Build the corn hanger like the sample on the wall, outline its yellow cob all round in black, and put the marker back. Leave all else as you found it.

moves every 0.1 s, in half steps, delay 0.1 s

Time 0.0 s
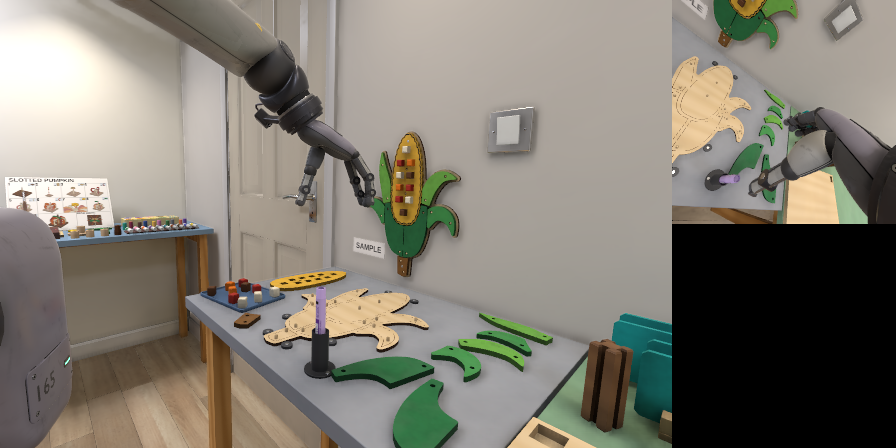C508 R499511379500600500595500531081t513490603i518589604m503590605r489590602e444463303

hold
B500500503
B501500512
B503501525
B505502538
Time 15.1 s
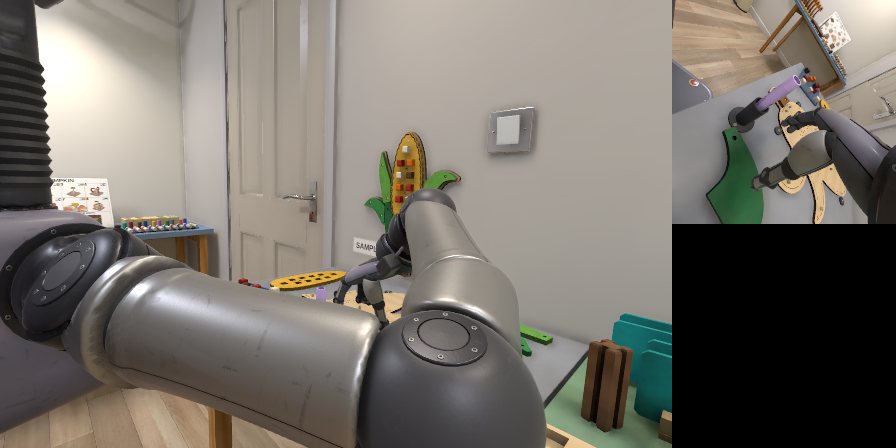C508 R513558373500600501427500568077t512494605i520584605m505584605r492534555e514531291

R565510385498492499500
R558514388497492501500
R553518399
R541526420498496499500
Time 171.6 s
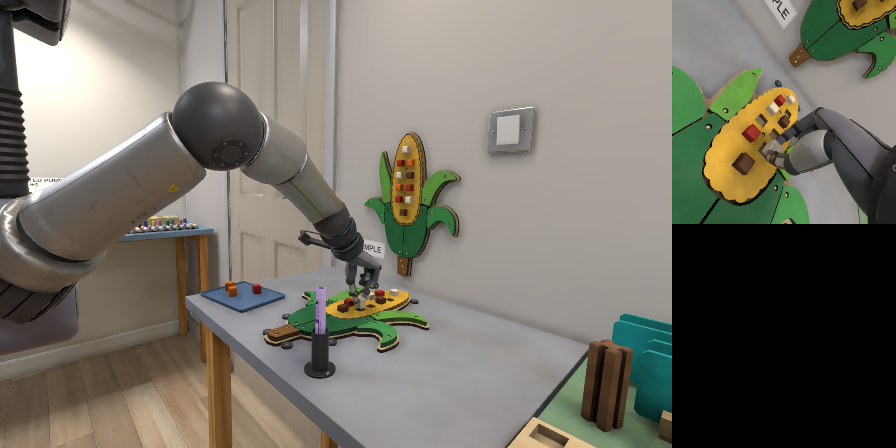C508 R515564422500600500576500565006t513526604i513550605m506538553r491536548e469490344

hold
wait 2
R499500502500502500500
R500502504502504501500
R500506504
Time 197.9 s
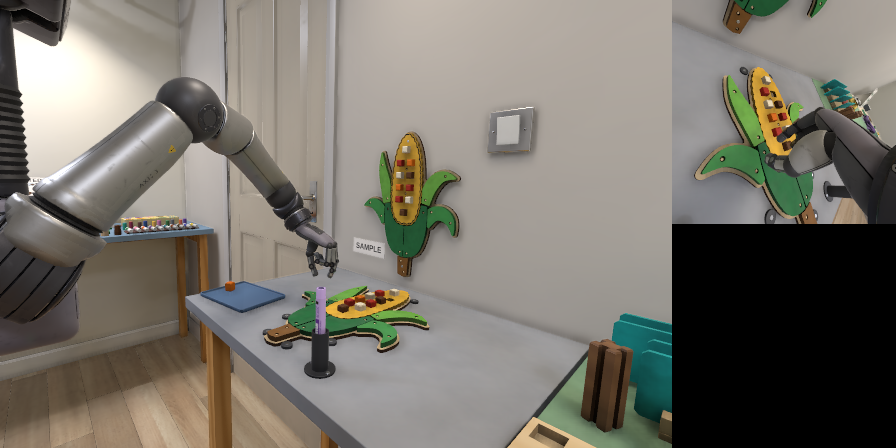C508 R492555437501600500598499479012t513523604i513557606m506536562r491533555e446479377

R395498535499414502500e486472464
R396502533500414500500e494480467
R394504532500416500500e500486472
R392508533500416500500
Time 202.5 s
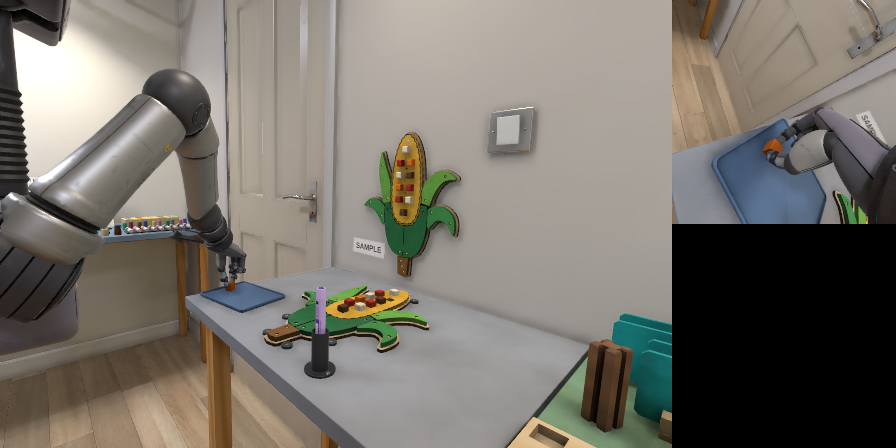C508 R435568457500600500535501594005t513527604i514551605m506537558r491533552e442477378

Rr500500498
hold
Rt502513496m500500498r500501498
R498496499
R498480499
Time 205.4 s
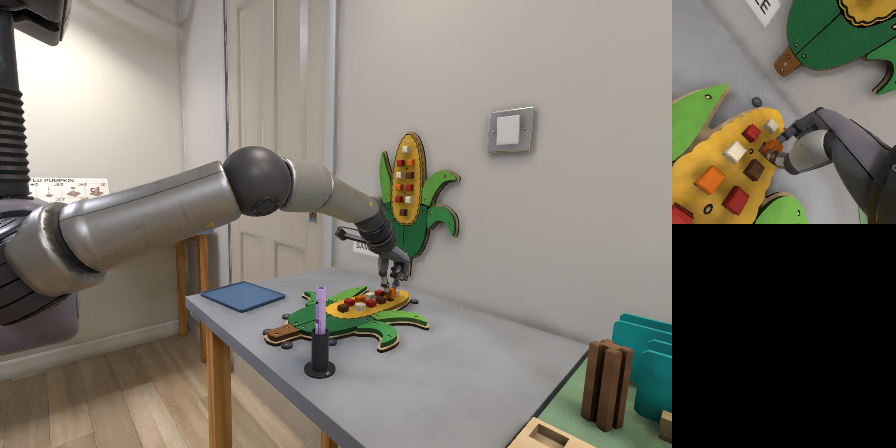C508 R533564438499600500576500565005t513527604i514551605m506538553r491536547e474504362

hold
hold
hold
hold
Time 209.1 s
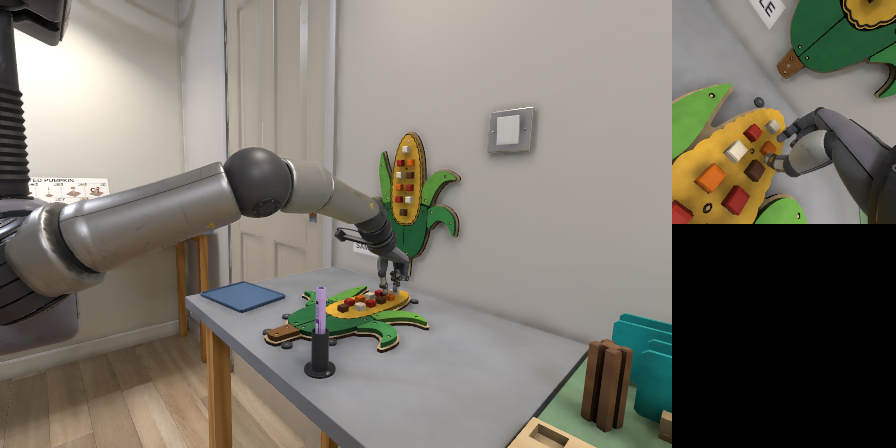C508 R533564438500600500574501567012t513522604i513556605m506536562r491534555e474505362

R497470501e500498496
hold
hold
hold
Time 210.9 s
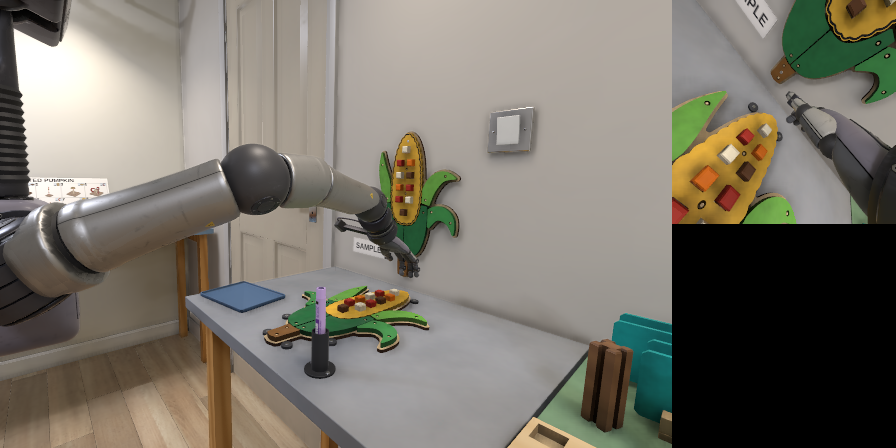C508 R533559438500600499574500567000t552583565i520581595m504594601r487594596e474504361

Rt501499501i500494496m500492496
Rt500499501m500496497
hold
R496486495502500501500
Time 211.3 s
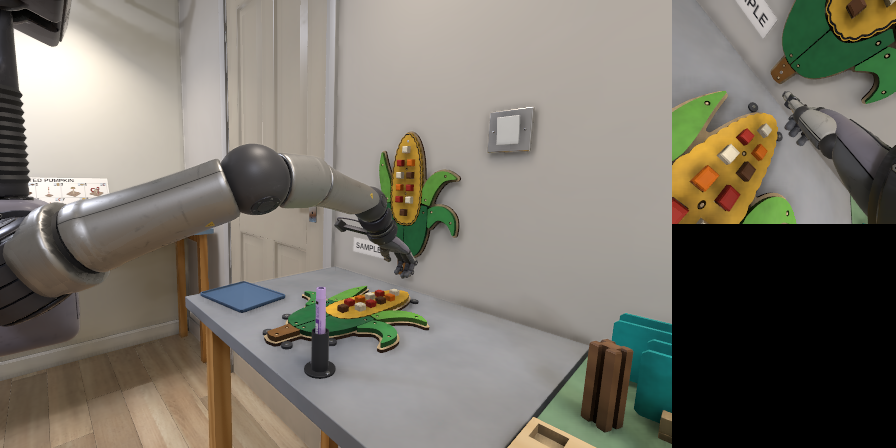C508 R533559438500600499574500567000t554581567i519568588m504572594r489566589e474504361

R491470488506500506500
R479458463515502513500
R463454435528504523500
R451460408540506534500
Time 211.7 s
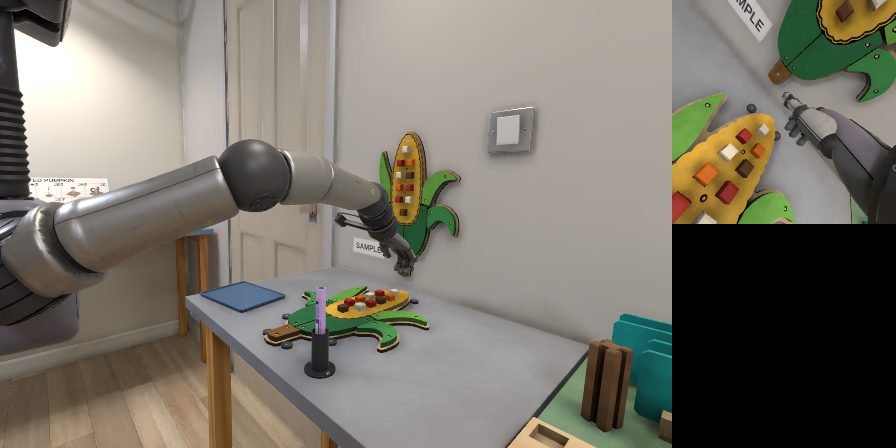C508 R532556436497600503574501567000t554580567i519568588m504571593r489566588e474502357

R443466394553506544500
R441472393560506548500
R442476396566506551500
R442480399567506552500
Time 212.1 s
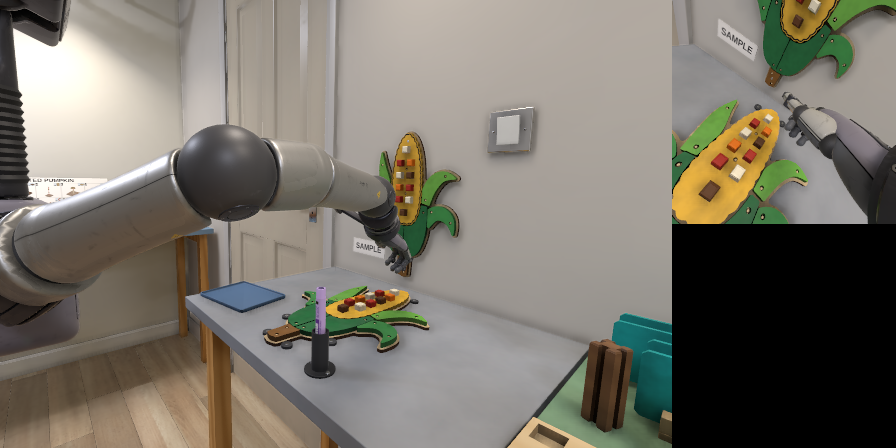C508 R523550420476592531577499564000t554580567i519568588m504571593r489566588e474504329

R444484400568506550500
R444490400569506548500
R442494399569506548500
R439498397570506547500
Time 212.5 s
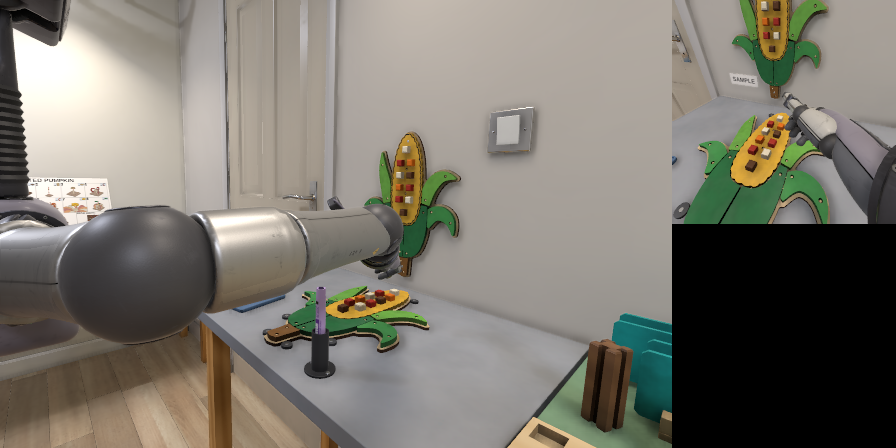C508 R512546404455563564580496560000t554580567i519568588m504571593r489566588e467522303

R436498393568508546500
R437500396564506541500e388612430
R439502404555506533500
R452508422541504525500
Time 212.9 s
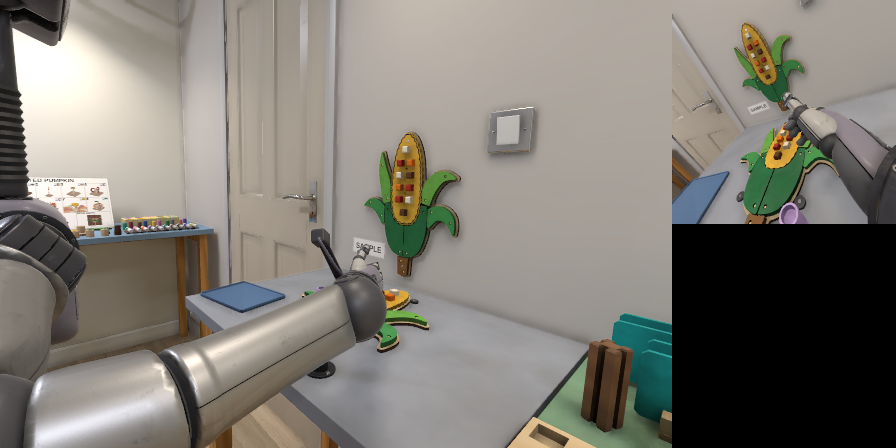C508 R501544387448519583584494554000t554580567i519568588m504571593r489566588e450543288

R464514445528502516500
R479514468
hold
hold
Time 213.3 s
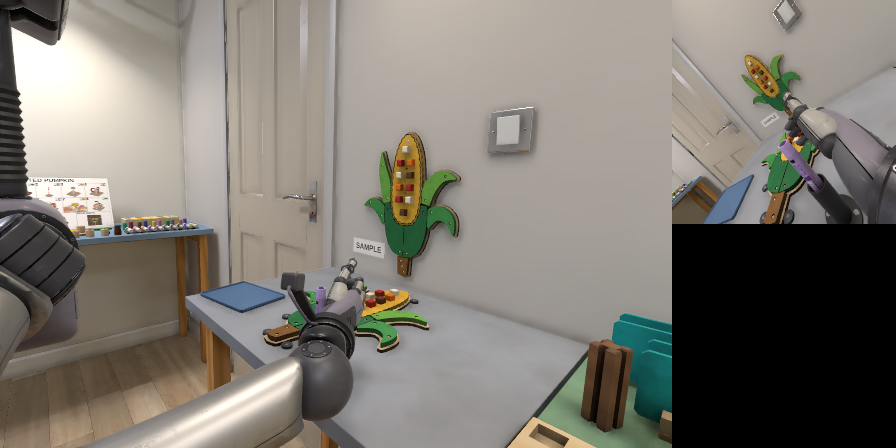C508 R495545376449496586586493551000t554580567i519568588m504571593r489566588e437553284

hold
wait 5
R501500503
hold
hold
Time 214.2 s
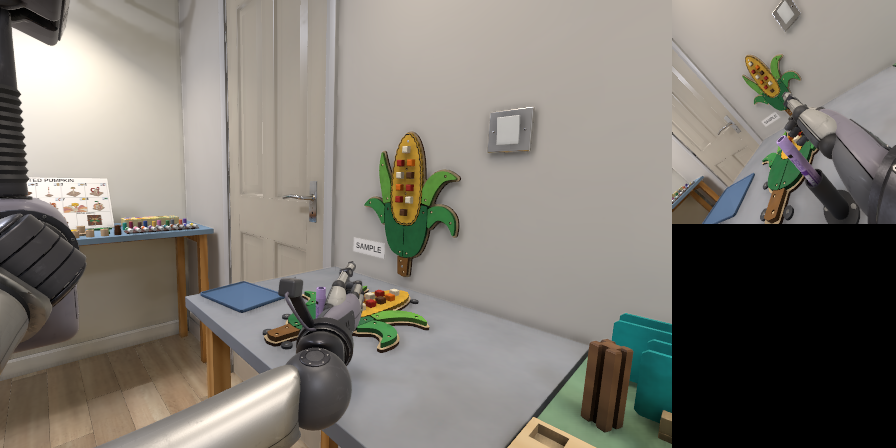C508 R494546375448496586586493551000t554580567i519568588m504571593r489566588e436554283

hold
R490500506
R480500512
R472500517
R470500517
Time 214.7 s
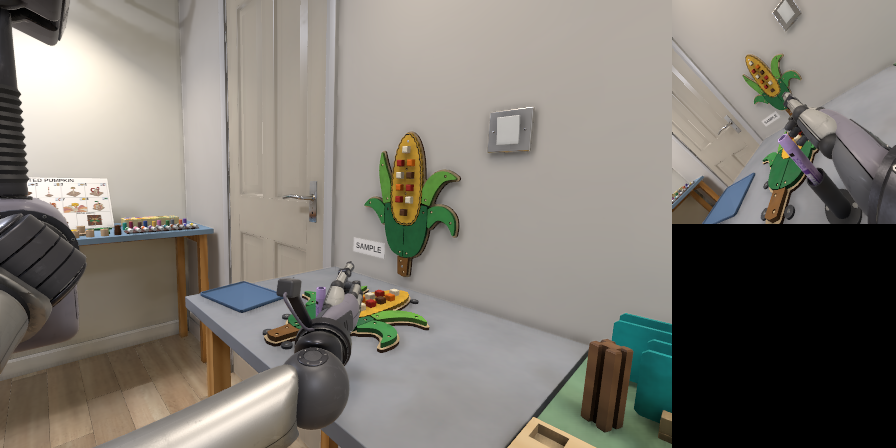C508 R493546376448496586586493551000t554580567i519568588m504571593r489566588e436554283

R471500516
R473500515
R482498511
hold
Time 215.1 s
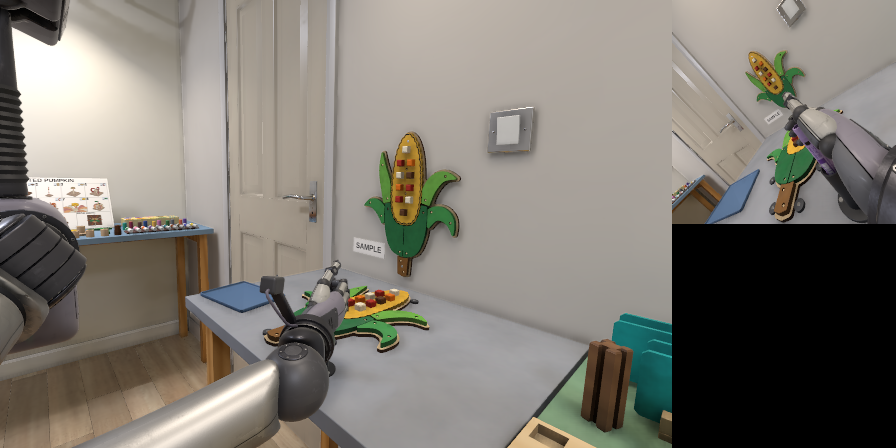C508 R488546379448496586586493551000t554580567i519568588m504571593r489566588e434554283

hold
hold
Ri500490495m500489495r500490495
R499500502501500503500i499489494m500488494r500488494
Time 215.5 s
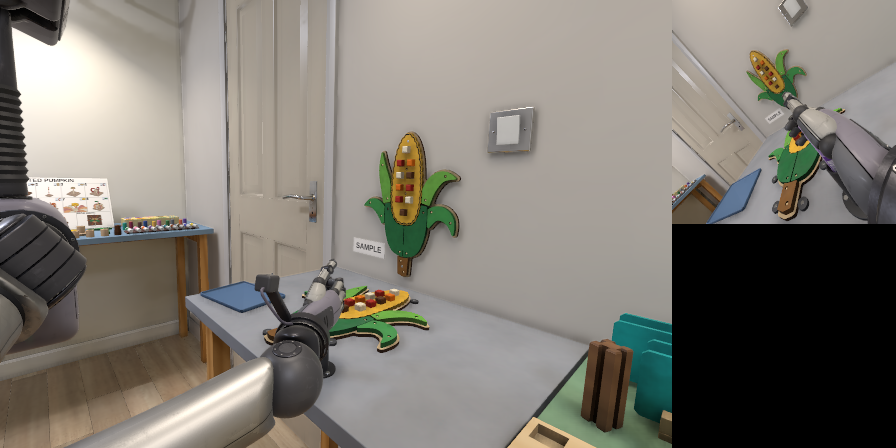C508 R487546379448496586586493551000t554580567i519567587m504570593r489566588e433554282

Ri499489494m500489493r500489493
Ri500491493m500490492r501491492
Ri500492492m500491491r501492491
Ri500494492m500492491r500493491
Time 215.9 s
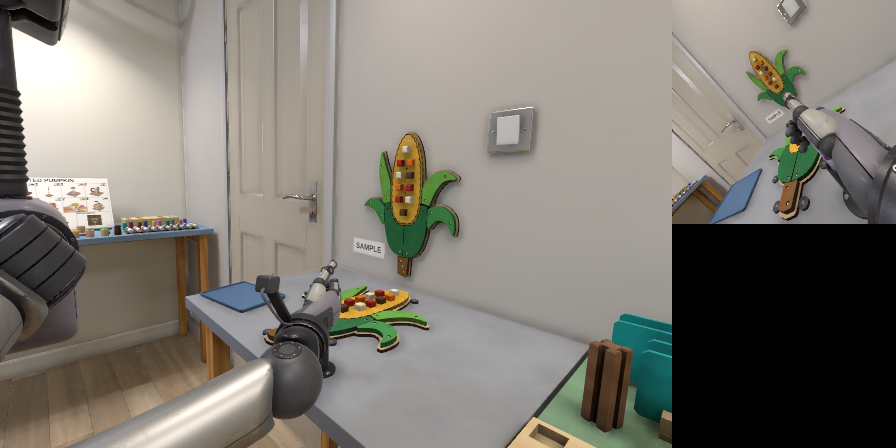C508 R487546379448495586586494551000t554580567i519552578m504554583r490551578e433554282

Ri500495491m500494491r500494491
Ri500495491m500495490r500495491
Ri500495491m500495490r500495490
Ri500495491m500494490r500495490
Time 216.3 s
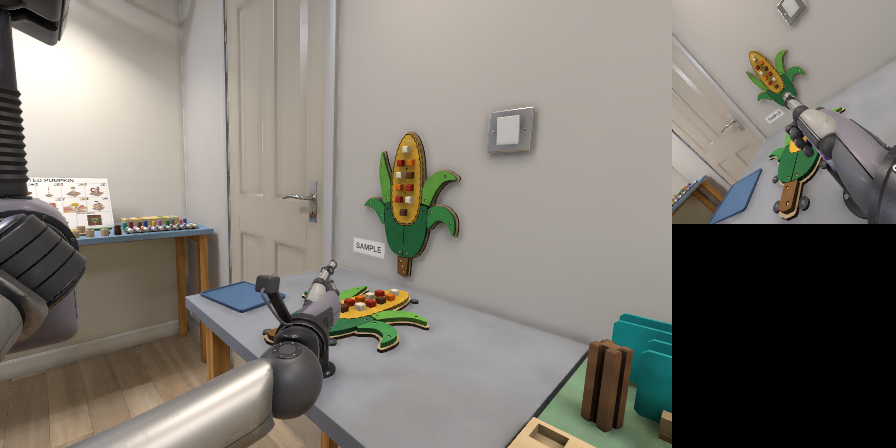C508 R487546379448495586586494551000t554580567i519545567m504546570r490543566e433554282

Ri500496491m500495490r500496490
Ri500501500m500500499r500501500
R498498503t499501500i500500499m500500499r500500499
Rt497502500i500500499m500500498r500500499
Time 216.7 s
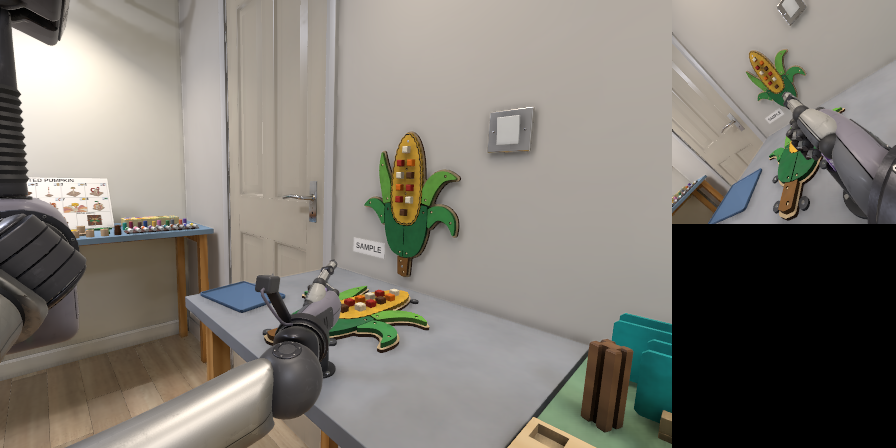C508 R487546379448495586586494551000t554580567i519542560m504542562r490540558e433554282

Rt496502499i500500498m500500497r500500498
R498500503i500500497m500500497r500500498
Rm500500497r500500498
R499500506t497501499i500500497m500500496r500500497
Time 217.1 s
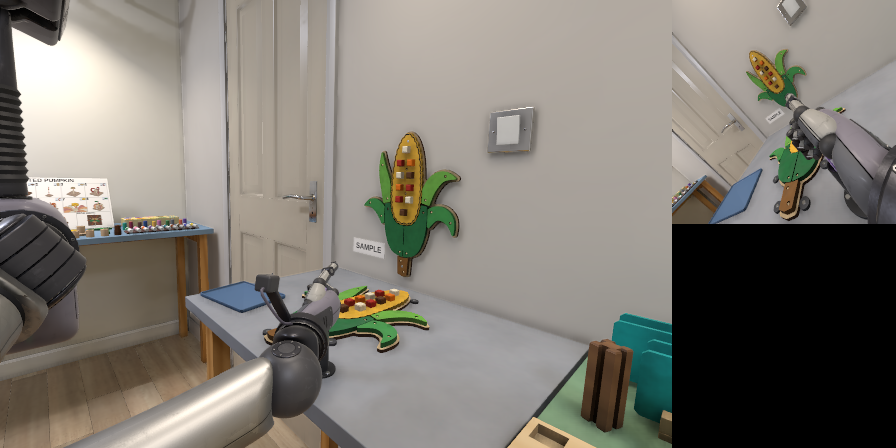C508 R487546380448495586586494551000t550582566i519542557m504542559r490539556e433554282

Rt497501499i500500497m500500496r500500497
Rt497501499i500500497m500500496r500500497
Ri500500497r500500497
R498498503i501500497m500501497
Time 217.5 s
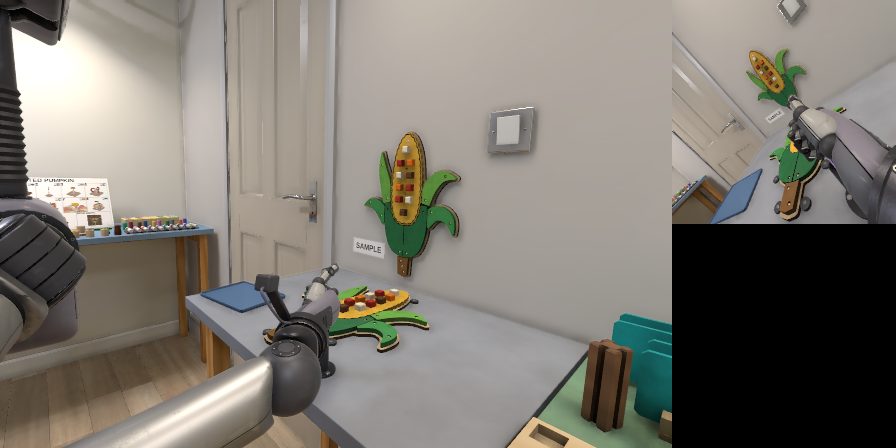C508 R487546380449495586586494551000t546584565i519541554m504541554r490539552e433554283

Ri501501497m500501497r500501497
Ri500501497m500501497
R500500504i500501497m500501497r500501497
Ri500501497m500501497
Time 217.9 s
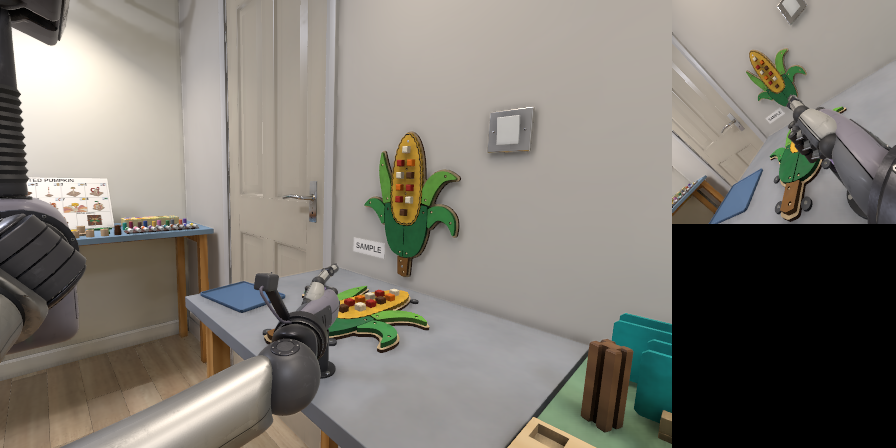C508 R487546380449495586586494551000t546584565i519541552m504540552r490539550e433554282

Rm500501497r500501497
Ri500501497m500501497
Rm500501497r499501497
Ri500501497m500501497
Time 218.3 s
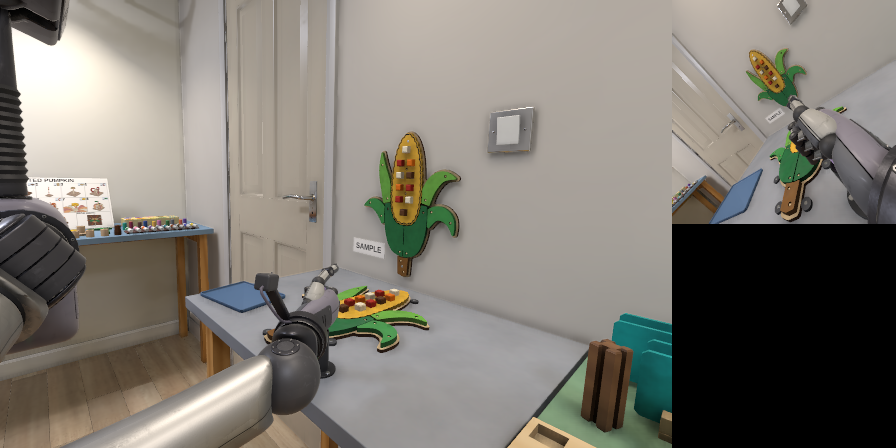C508 R487546381449495586586494551000t546584565i519540550m504539550r490538548e434554283

Rm500501497r500501497
R499500502i500501497m500501497
Rm500501497e497516505
Rm500501497r500501497e492538514
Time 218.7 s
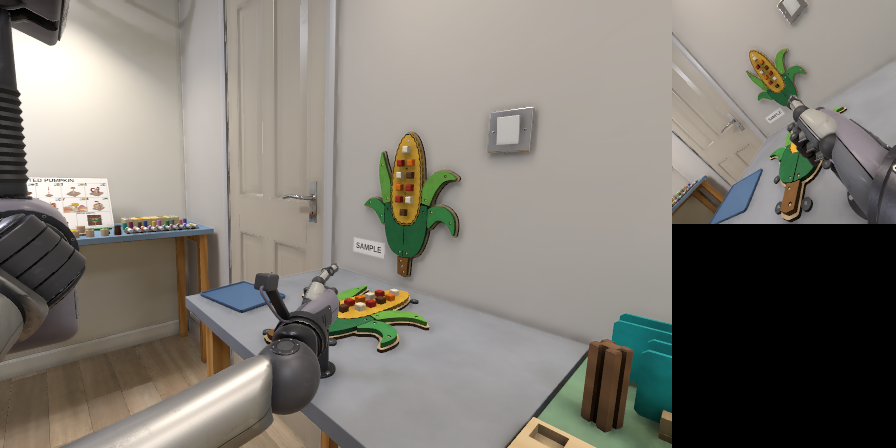C508 R487546381449495586586494551000t546584565i519539548m504538548r490537546e434554283

Rt499500500m500502497e487558523
Rm500502497e485570531
Rm500502497r499501497e486574538
Rm500502497e485578547
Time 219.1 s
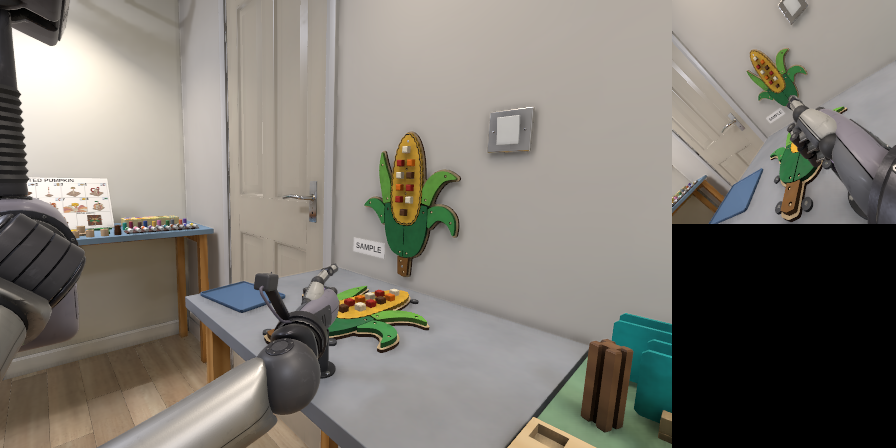C508 R487546381448495586586493551000t545584565i519539548m504538547r490537544e432562286

R500498500e487576552
R500486500e495552541
R500468500r500501497e507520520
R500438500e523486499
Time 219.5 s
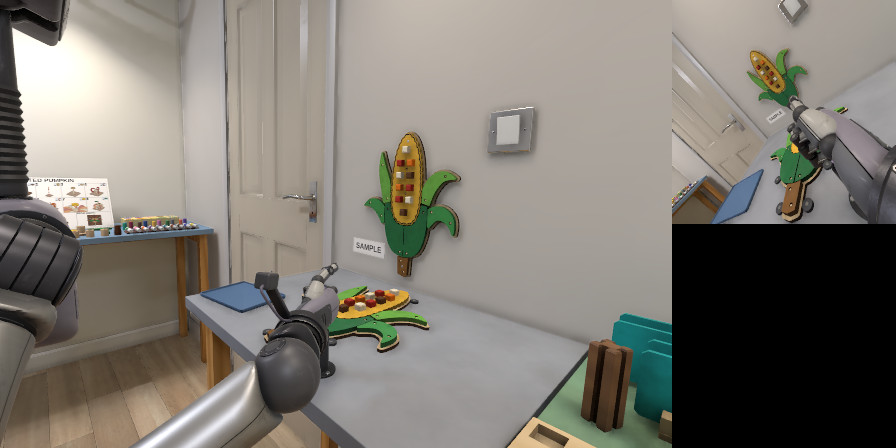C508 R487545381448494585586494551000t545584565i519538548m504537546r489536544e430575293

R501414503e536466488
R510400515498504499500e553450484
R521400532498508499500
R541430562498516499500
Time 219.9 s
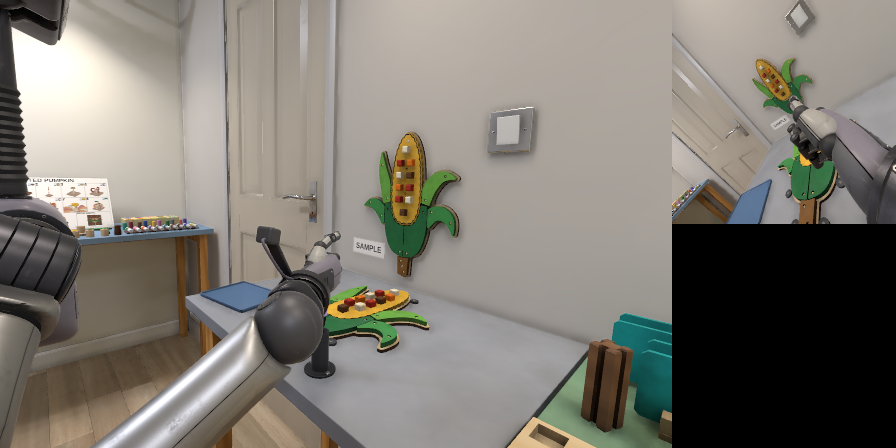C508 R488531382449495586586494550000t545584565i519538547m504537545r489536542e435571293

R557468587498522499500
R569498606499528502500
R573510610499532502500
R566514599499530502500
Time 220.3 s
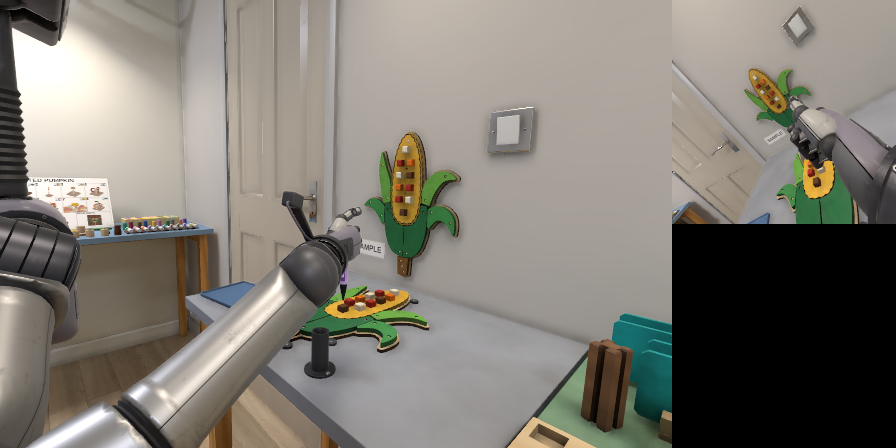C508 R498525396460496592592494540000t545584565i519538547m504537545r489536542e449557292

R553514576496528502500
R551512556496528502500e551346527
R542508551497524501500
R543506570500522500500e549310588
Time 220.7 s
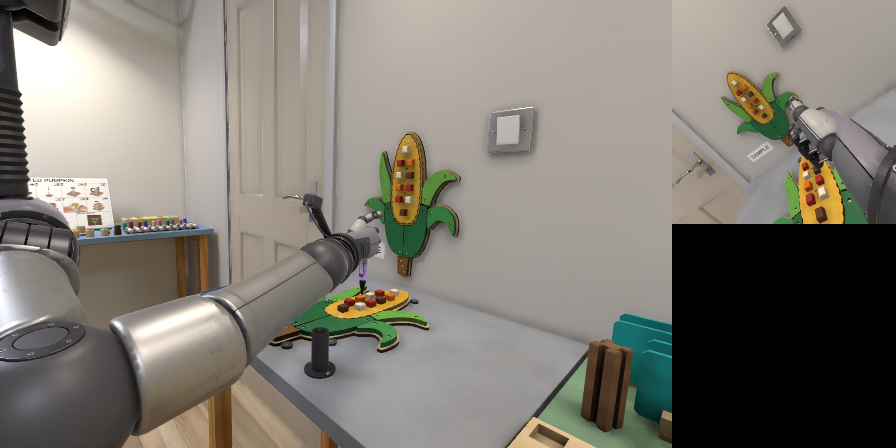C508 R509527409477497597597496523000t545584565i519538547m504537545r489536542e460536295

R553510594499528502500e551320637
R567514609498536503500
R573516615496542502500
R575514616496544502500
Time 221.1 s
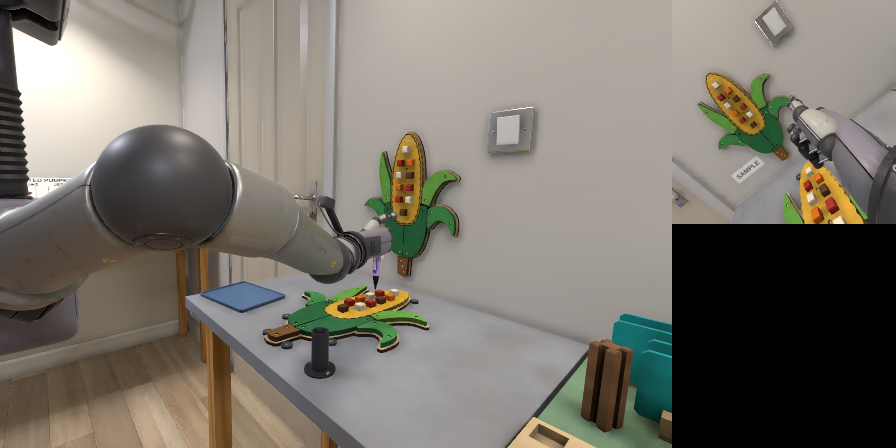C508 R519529424492497600600497508000t545584565i519538547m504537545r489536542e469505314

R576512614496544502500
R576512614498542503500
R576512614499540502500
R574512613499536502500
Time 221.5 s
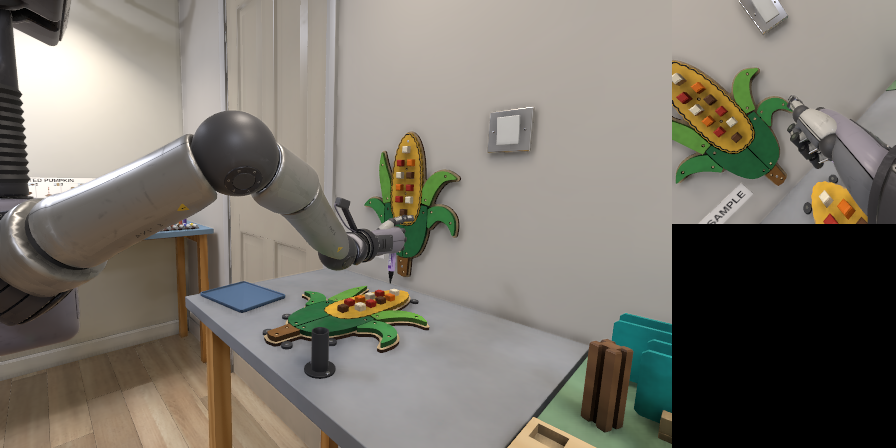C508 R533532443516499599599499484000t545584565i519538547m504537545r489536542e473497345

R575512611499534502500
R566520599501528503500
R553534581501524503500
R535544552501516503500
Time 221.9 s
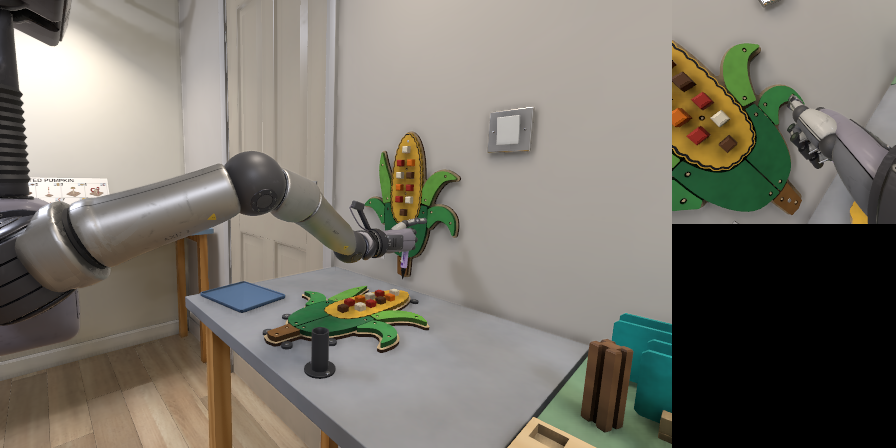C508 R546535462533500594594500467000t545584565i519538547m504537545r489536542e471505371

R517544526499510502500
R508530507
R501516498
hold
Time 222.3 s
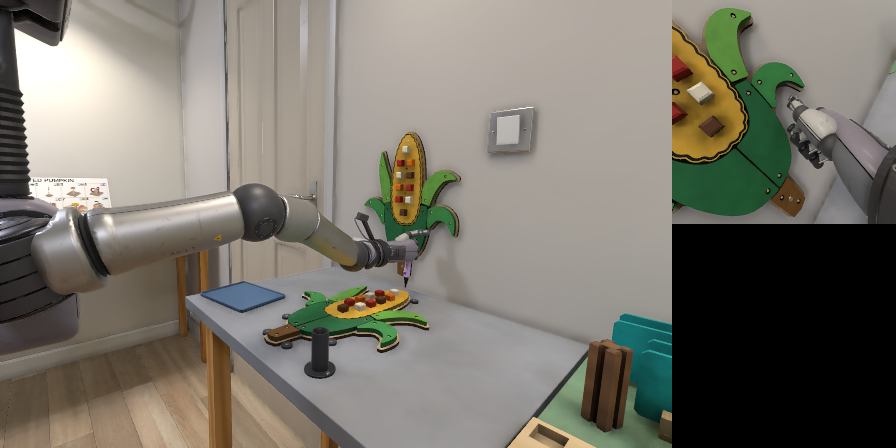C508 R550543467538500592592500462000t545584565i519538547m504537545r489536542e469516382

hold
hold
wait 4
R497496498
R497494498
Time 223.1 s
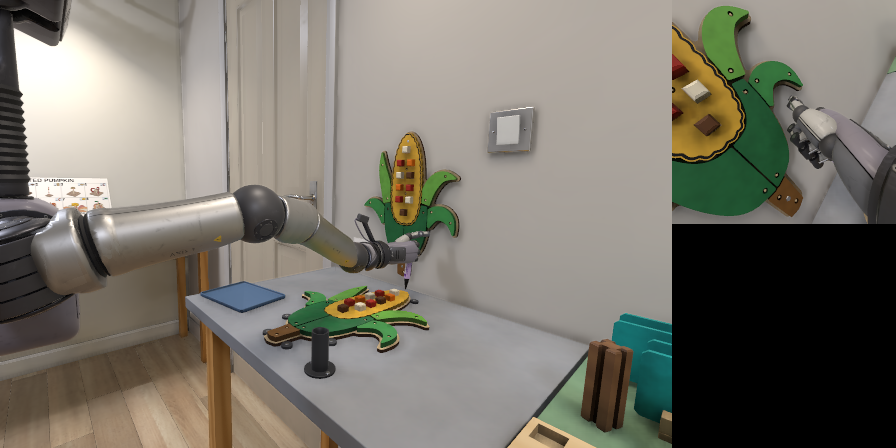C508 R550543466539500592592500461000t545584565i519538547m504537545r489536542e469517382

hold
hold
hold
R497502501
R497506501
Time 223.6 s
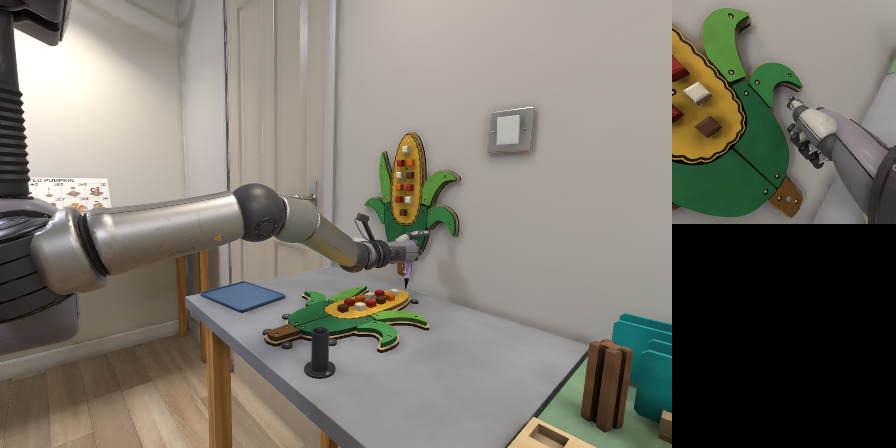C508 R550543466539500592592500461000t545584565i519538547m504537545r489536542e469516382

R497508501
R497508501
hold
hold
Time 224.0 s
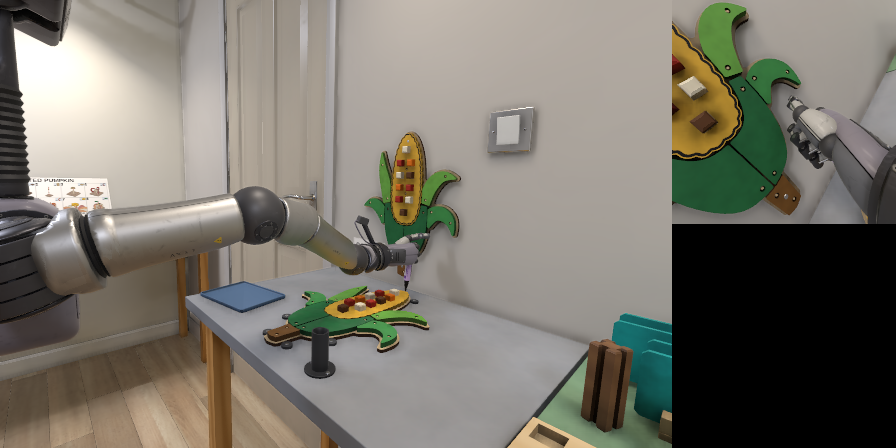C508 R550545466539500592592500461000t545584565i519538547m504537545r489536542e469518382

hold
R498500499
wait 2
R497500501
R496500502
R494500506
R493500508
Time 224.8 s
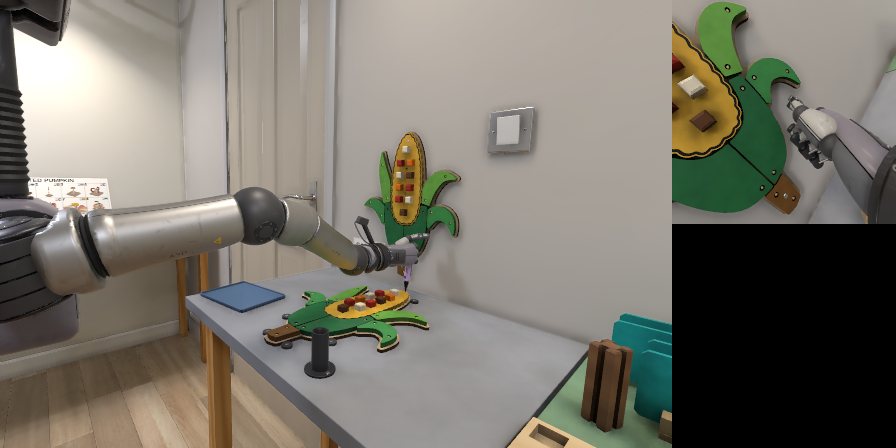C508 R550545466539501592592500461000t545584565i519538547m504537545r489536542e469518382

R492500509
R491500508
R489500507r500502498
R487500507
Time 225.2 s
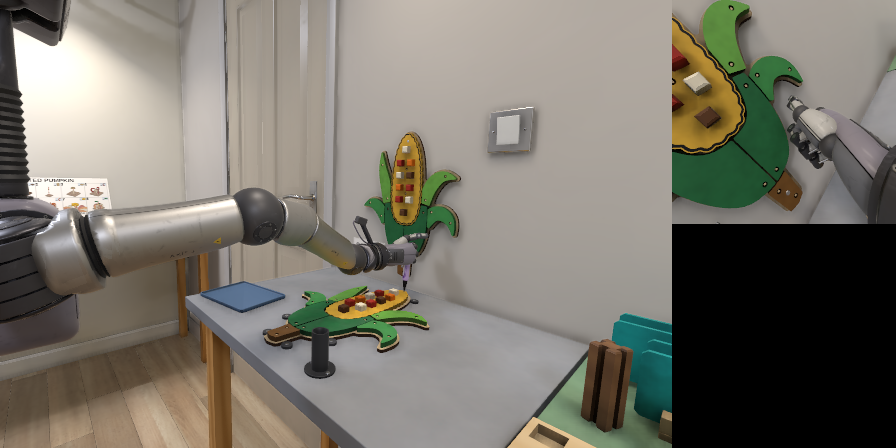C508 R549545468539501592592500461000t545584565i519538547m504537545r489536542e468518383

R487500507
R484500507
R483500506
R479500504
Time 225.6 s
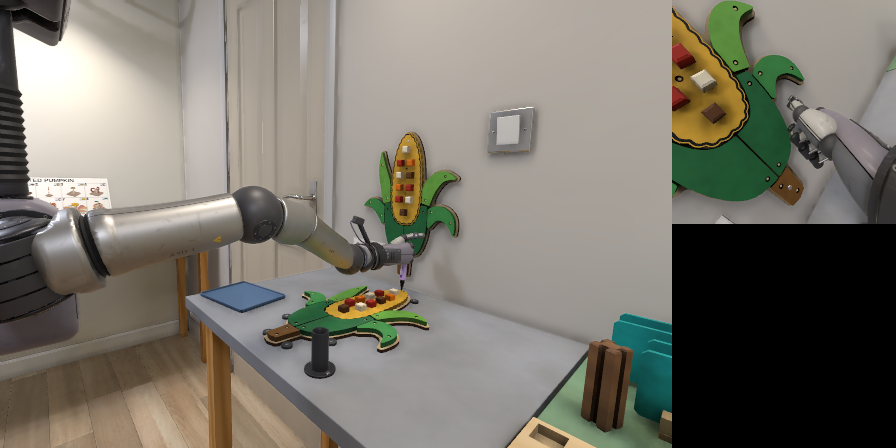C508 R547545468539501592592500461000t545584565i519538547m504537545r490536542e468518383

R477498503
R478498502
R478500499
R478500499
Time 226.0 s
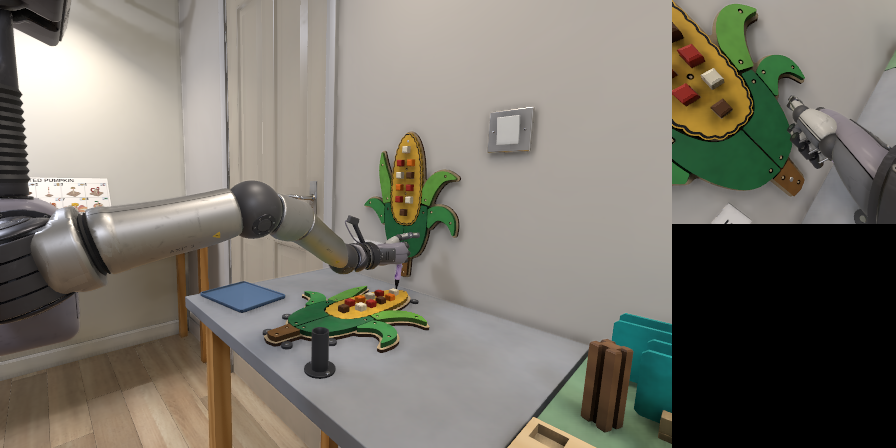C508 R544545469539501592592500461000t545584565i519538547m504537545r490536542e468515383

R476500498
R477500496
R478500494
R478500494
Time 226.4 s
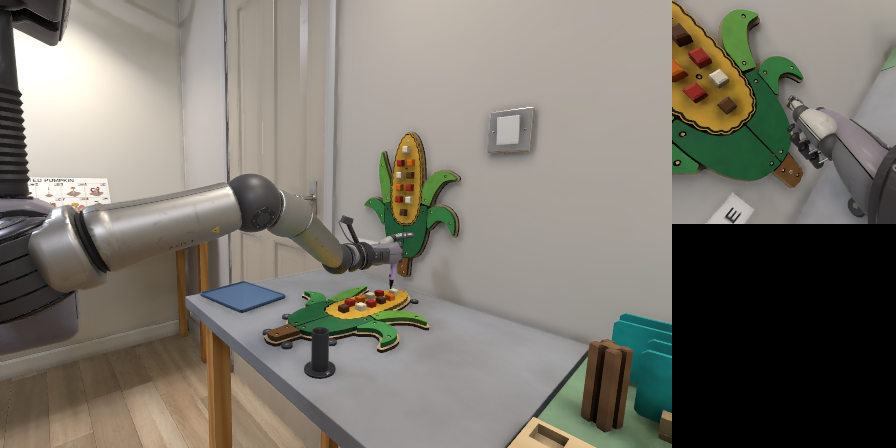C508 R540545468539501592592500461000t545584565i519538547m504537545r490536542e468513382

R476500493
R476500493
R477500492
R477498492
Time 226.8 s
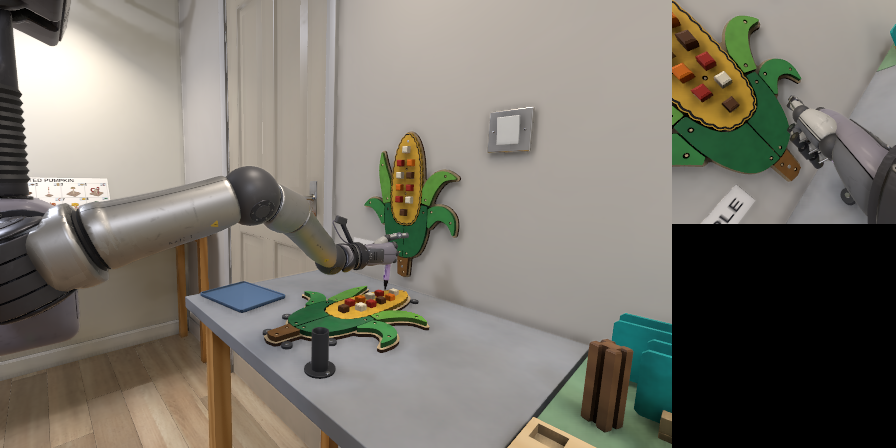C508 R537545467539501592592500461000t545584565i519538547m504537545r490536542e467510381

R476500489
R476500489
R476498489
R476500489
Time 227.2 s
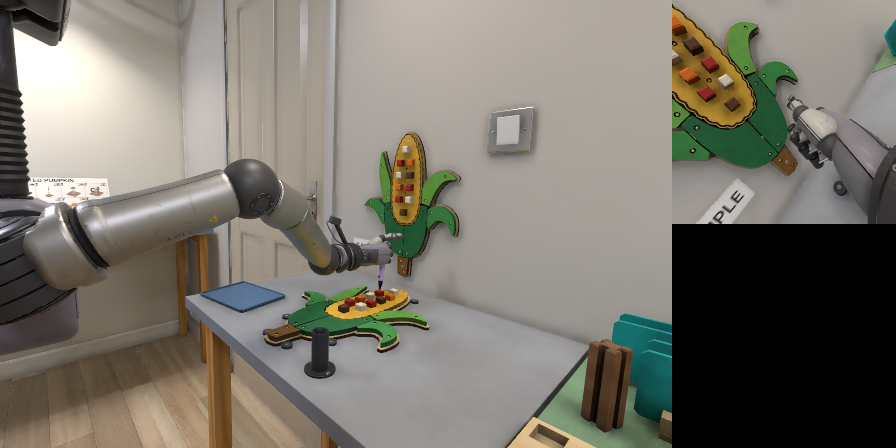C508 R533545466539501592592500461000t545584565i519538547m504537545r490536542e467507379

R476500489
R477498487
R477500487
R477500487
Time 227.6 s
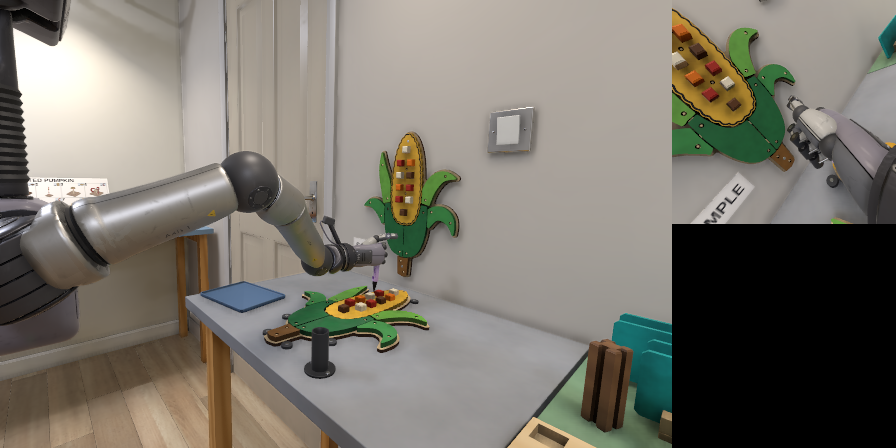C508 R530545464539501592592500461000t545584565i519538547m504537545r490536542e467505378

R477500487
R477500487
R478500485
R478498485
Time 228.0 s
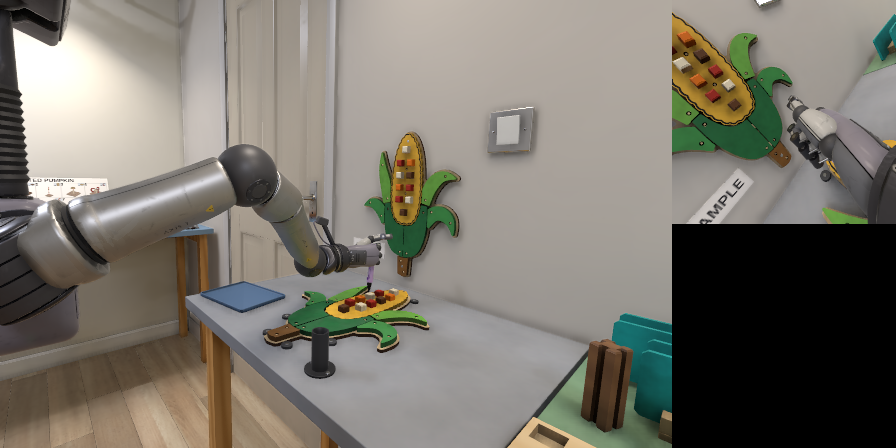C508 R526545462539501592592500461000t545584565i519538547m504537545r490536542e467503376

R479500484
R478500485
R480500486
R478500485
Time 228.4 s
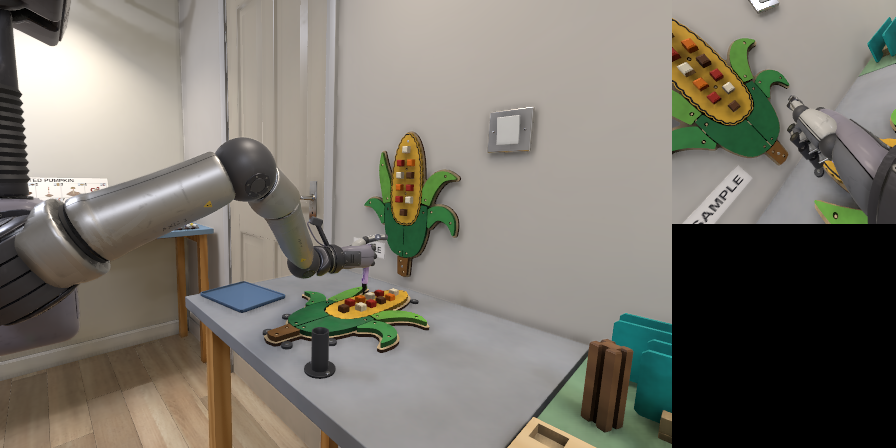C508 R523545459539500592592500461000t545584565i519538547m504537545r490536542e467500374

R479500484
R478500483
R479500484
R479500484
